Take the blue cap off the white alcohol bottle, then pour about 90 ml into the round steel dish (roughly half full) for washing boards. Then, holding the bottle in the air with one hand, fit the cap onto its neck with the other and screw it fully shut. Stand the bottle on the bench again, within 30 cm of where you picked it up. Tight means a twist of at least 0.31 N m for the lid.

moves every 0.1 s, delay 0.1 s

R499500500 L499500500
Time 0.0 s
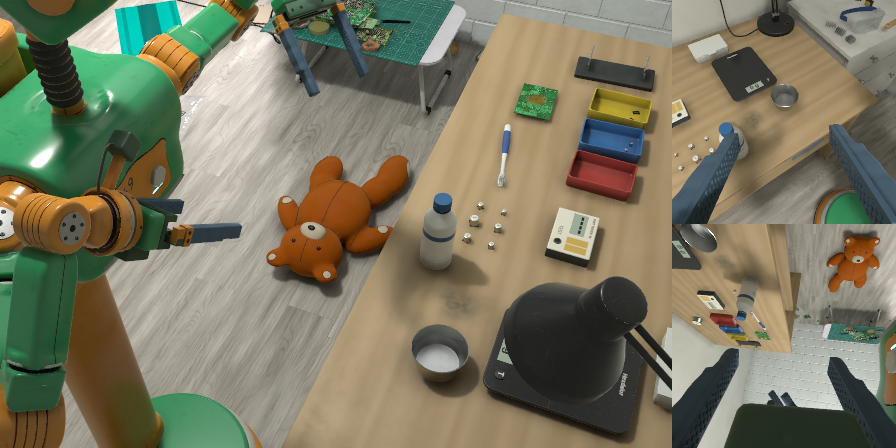C547 R459672409546564562416509553080e420673343 L500670475541566438421492439080e454673529

R499502500 L499502500
R498509499e500509500 L498508499e500509500
R498517499e500518500 L498517499e501517500
R499523499e499523500 L499523500e500523500
R499527500e497525500 L499526500e498525500
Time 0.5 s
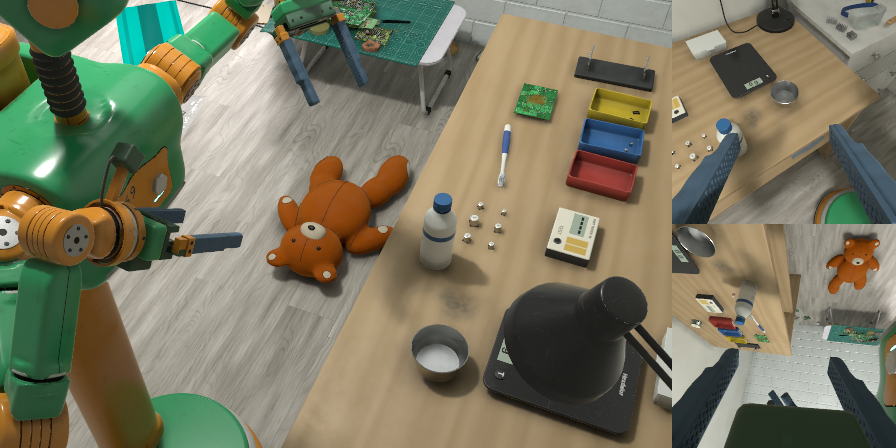C547 R459677409546564562416509553080e420678343 L500676475541566438421492439080e454677529

R499525500e498524500 L499524500e498524500
R498520500e500520500 L498520500e500520500
R498519500e501519500 L498519499e501519500
R499518499e502519500 L499518499e502518500
R499512499e504514500 L499512500e503514500
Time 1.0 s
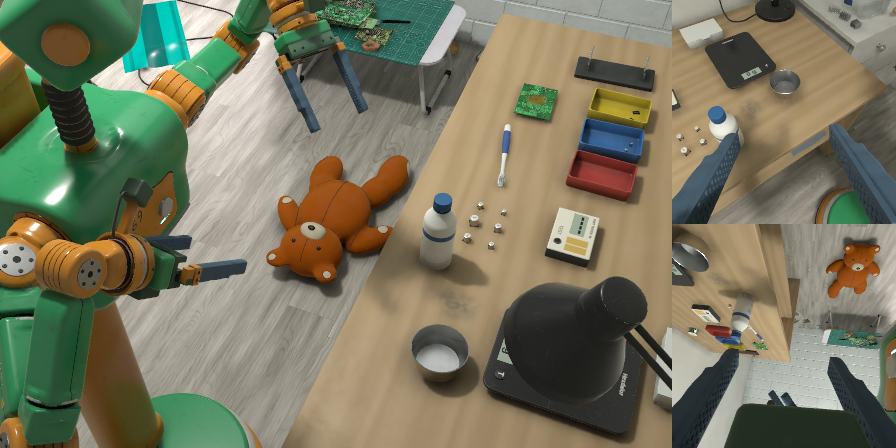C547 R459690409546564562416509554080e419690343 L500688475541566438421491439080e453690529

R499505500
hold
R498500500
hold
hold
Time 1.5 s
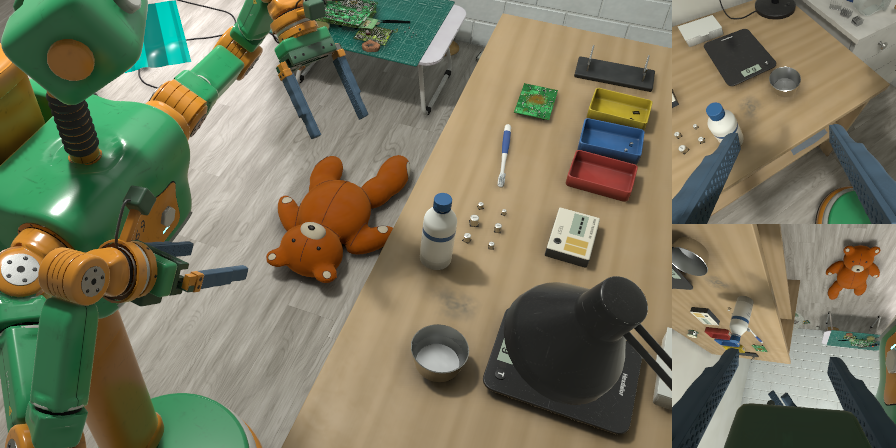C547 R459692409546564562416509553080e420693343 L500690475541566438421491439080e454693529

R503500500501502502500 L504507503500500499500
R507500500501505505500 L510515507499501499500
R510500501501507507500 L517524511499501498500
R513500502502509508500 L522531515499502497500
R515500502502511509500 L526535516498502497500
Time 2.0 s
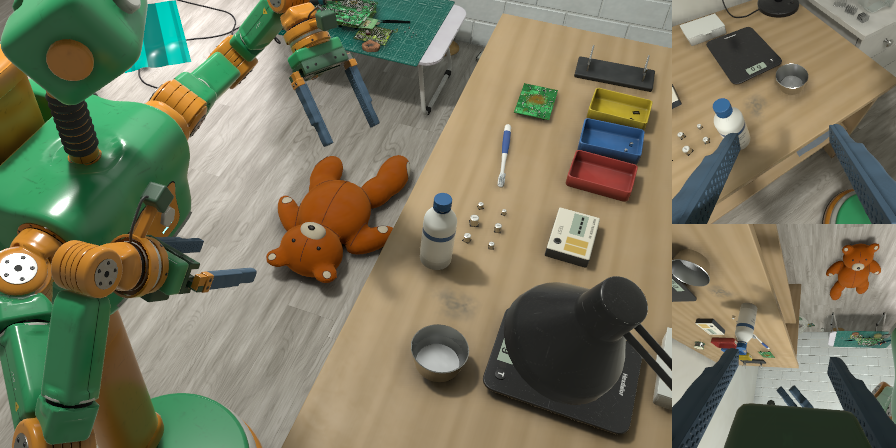C547 R463692410545566560420501560080e423691344 L506698478541565436420492441080e452697529

R515499502502511509500 L528537516498502496500
R515499501503512509500 L529538514499502496500
R514500500503512509500 L530538512499502496500
R513500500502512509500 L530538509498502495500
R513500501502512508500 L528537505498502494500
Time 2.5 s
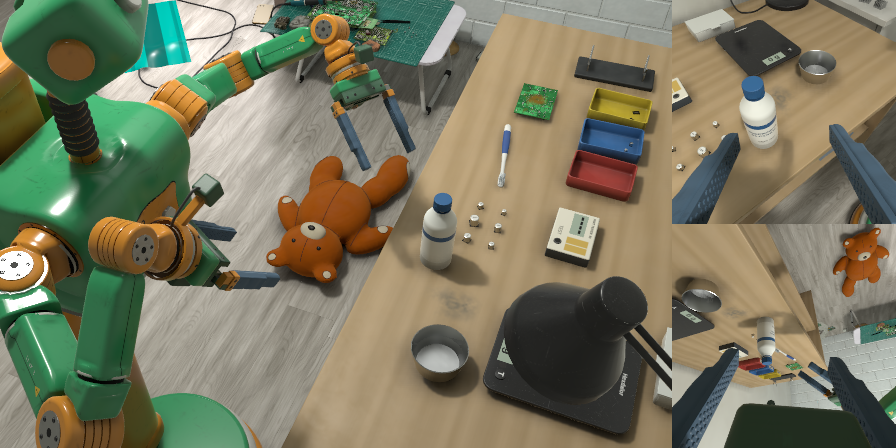C547 R473692411544573552438483577080e432685348 L523721486541558430416495446080e451704527

R511500501502510507500 L524532500499501495500
R508500500502508505500 L520525495499501496500
R506500500502507504500 L514516493500501496500
R505500500502506503500 L508509493500500497500
L503504495
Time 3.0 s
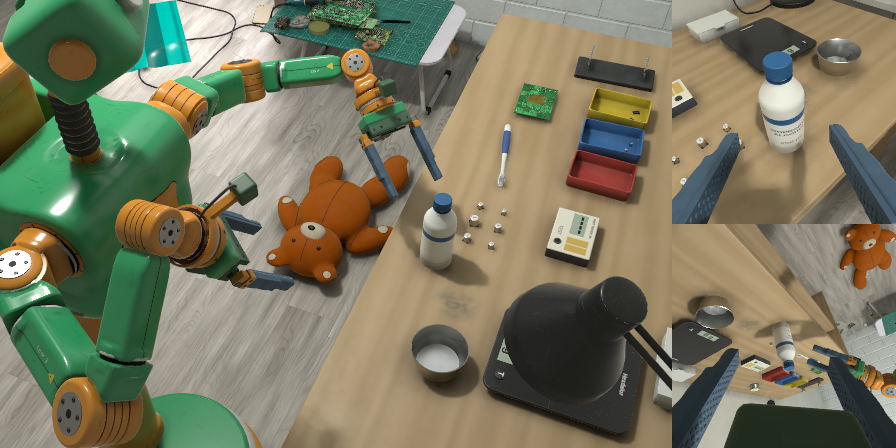C547 R478692411544576548452475584080e435682350 L533733484542554427414499449080e456704525

R499499500500501500500 L500501498500500499500
hold
hold
hold
hold
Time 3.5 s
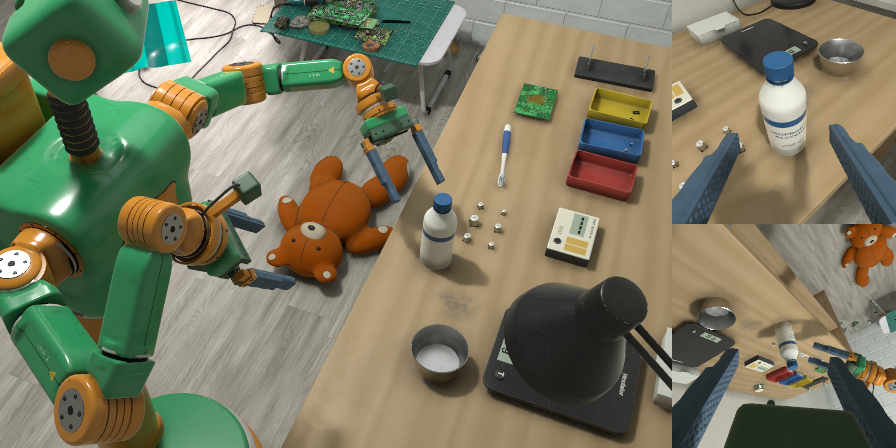C547 R478691411544576547454474585080e435682350 L533734483543553427414500449080e457705524

R498500499 L498498499
hold
R498500499 L498499499
R498500499
hold
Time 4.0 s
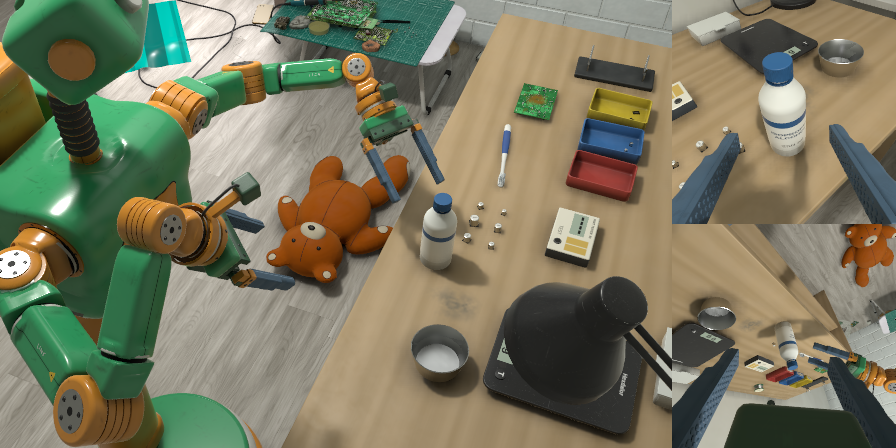C547 R478691411544576547454474585080e435682350 L533734483543553427414500449080e456705524

hold
R501500500501503502500 L501502495
R504501500501505504500 L503506491
R507501500501508505500 L508511485
R509500500502510506500 L511516479
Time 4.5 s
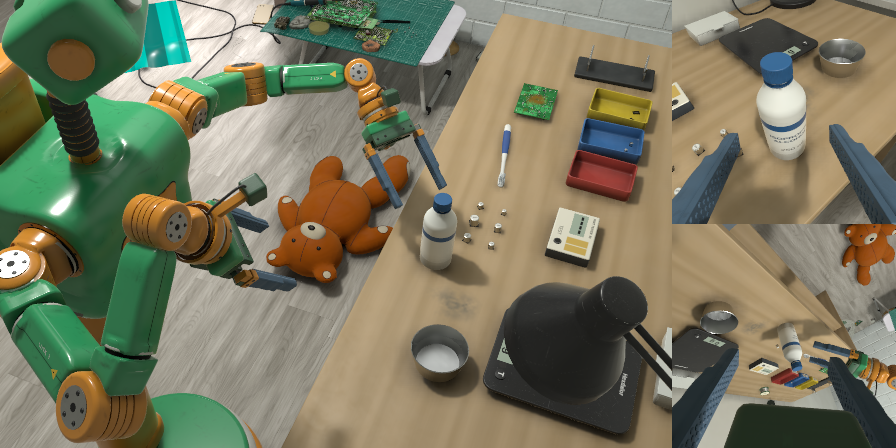C547 R479692411544577546459472587080e436681351 L534736480543553427414500450080e457705524

R510501500503511507500 L514518476500499500500
R510501500503511506500 L514519475
R508501500502510505500 L512516477
R506500500501509504500 L510513481
R505500501501507504500 L507510486
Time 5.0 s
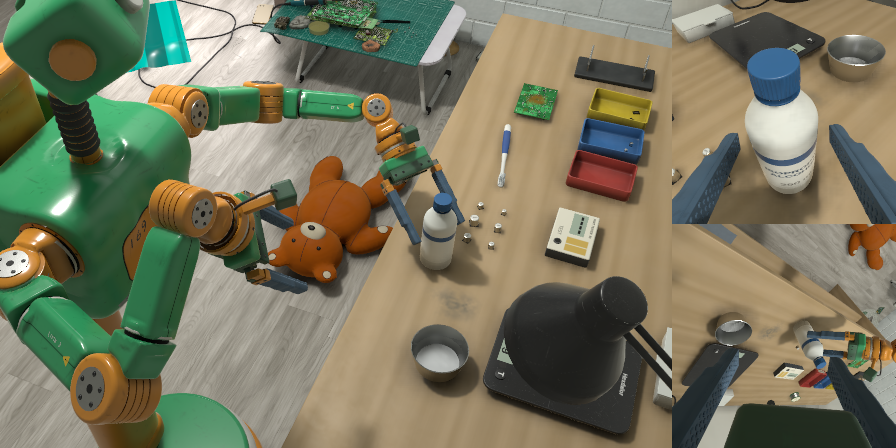C547 R485692411543581541481464591080e440678354 L542745467543553427414500449080e465710517

R503500500501506503500 L504506490
R501500500501503501500 L502503495
hold
hold
hold
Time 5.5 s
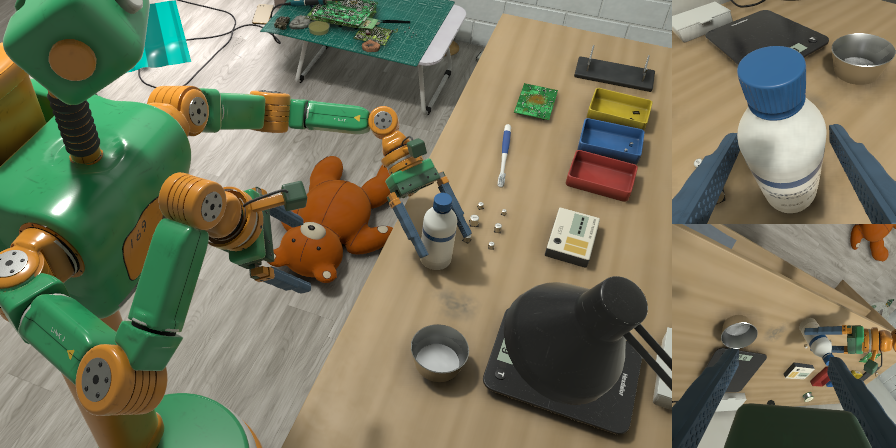C547 R487692412542582539488463592080e441677356 L544748464543553427414500449080e467712513

R498500499500500500494 L498499500500500500494
hold
R499500499500500500494 L499499499500500500494
hold
R498500500500500500494 L498500500500500500494
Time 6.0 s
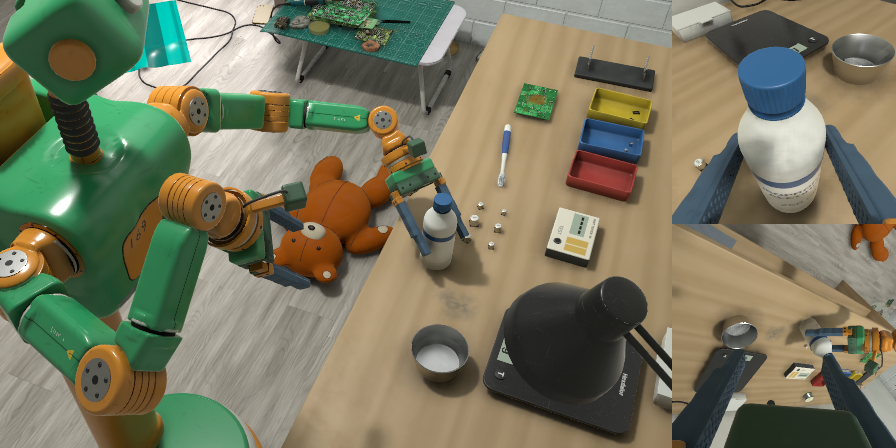C547 R487692412542582539488463592068e441677356 L544747464543553427414500449068e467712513

R498500500 L498500500
R498500500500500499494 L499499500500500500494
hold
R499499499500500500494 L498499499500500499494
hold
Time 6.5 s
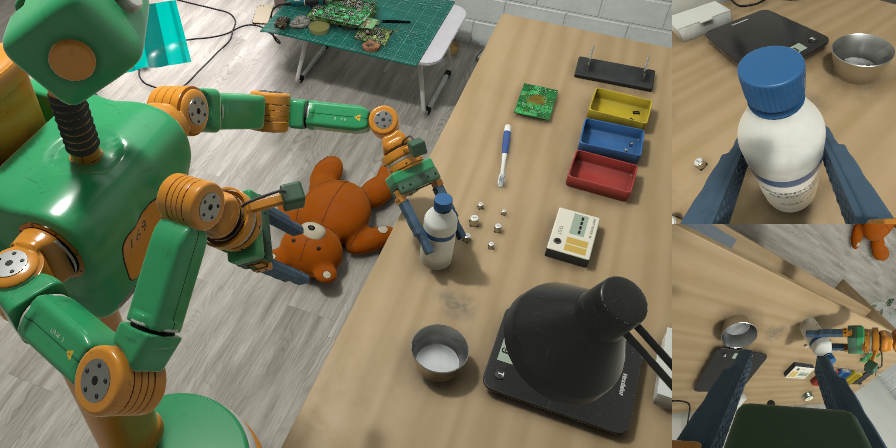C547 R487692412543582539488463592051e441677356 L544748464543553427414500449054e468712513

R499500500500500500494 L499499500500500500500
hold
R500500499501502501500 L498497499500500500494
R502501499501505502500 L497493497
R505501499501509504500 L496488494500501499500
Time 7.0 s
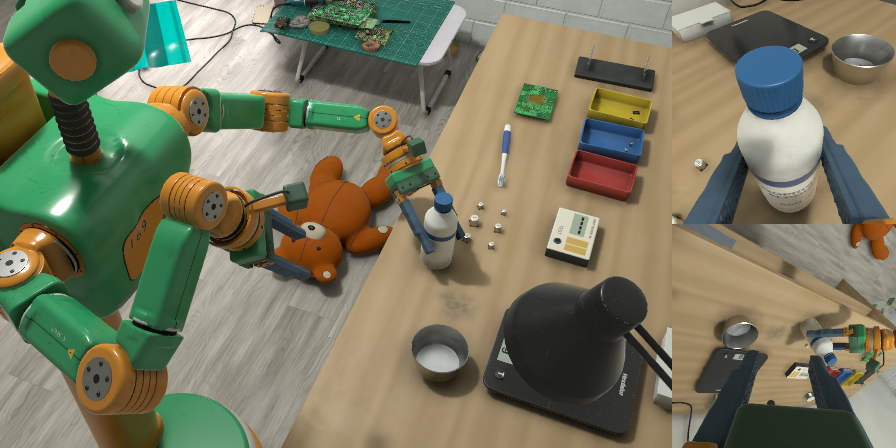C547 R487692412542582538491462592044e441677356 L544747464543553427414500449053e467712513

R508501499502512506500 L494483491501502498500
R509502500503514507500 L491480486501503497500
R510502499503516507500 L487480479501504496500
R510502499503516506500 L484482473501504496500
R509502499503516506500 L483486469501505495500
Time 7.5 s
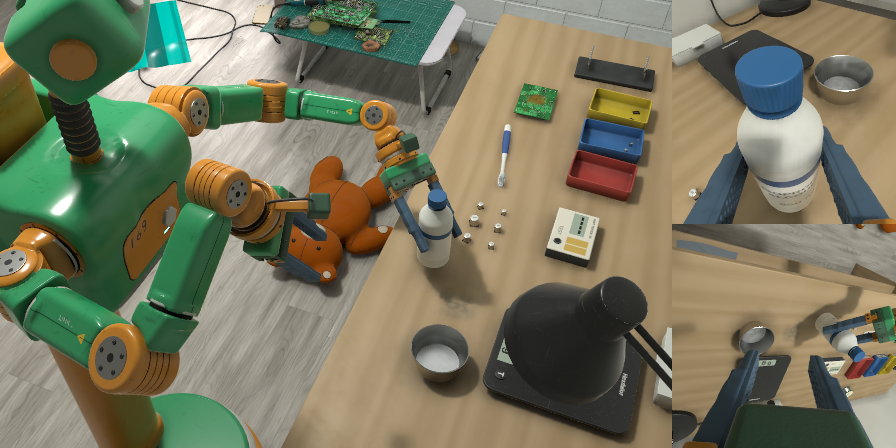C547 R493694412540586531521458588044e445673361 L539737455542553426412506454053e466708517

R508503499503517506500 L482489468501506494500
R508503499503517506500 L482491467502506495500
R507503499503516505500 L482493467502506495500
R507503498503517505500 L482495467501506494500
R507503498503517505500 L482496467501506494500
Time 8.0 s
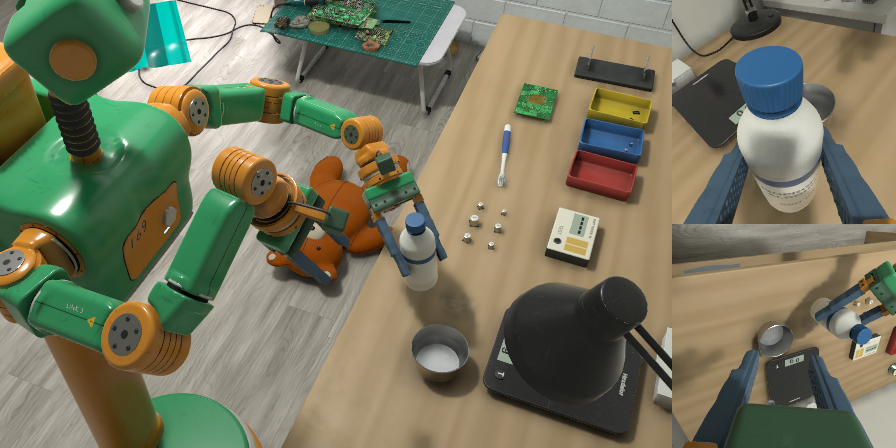C547 R498695411538589524549458576044e447671365 L532733439540552424409516462053e467708516

R506504499503517505500 L481496466502506494500
R505504499503517504500 L481497466502506495500
R505504499503517504500 L482498467502506495500
R504504498503517504500 L483498469502506495500
R504504498502517504500 L484498472502505495500
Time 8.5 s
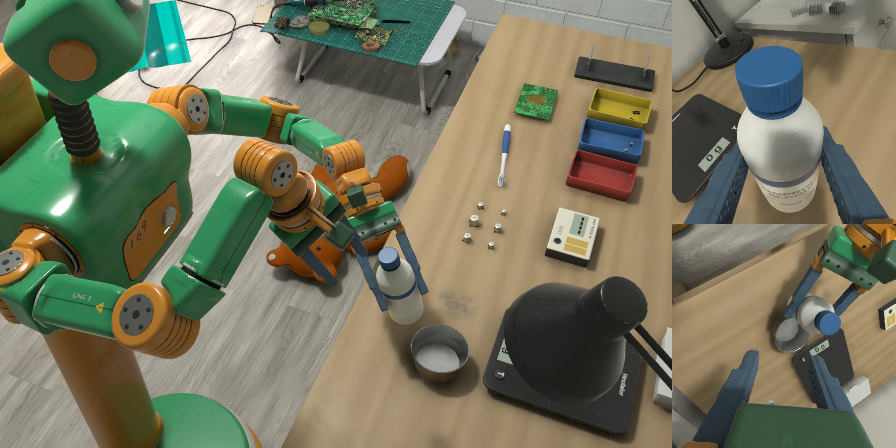C547 R502698411536592516577461551044e450670371 L522732420537551422408527473053e471715507

R503505498502517503500 L486498476501504495500
R502505499503517503500 L488498479501504496500
R501505499503516503500 L490498484501503498500
R501505499502514502500 L492499488501502498500
R501504498502511501500 L495499492500502499500
